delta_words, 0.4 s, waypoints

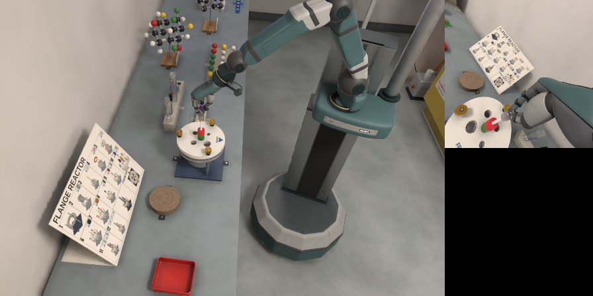R -32 877 966, -6 100 2, -98 -6 -21, 0, tips 13 38 124, 21 54 126, 6 45 63. Base. Camera 1173, 4 74 67, 100 -5 0

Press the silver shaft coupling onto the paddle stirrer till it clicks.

R up 18 away 14 tipaway 1 open 14t501488500i500514500m500499506 B500500500
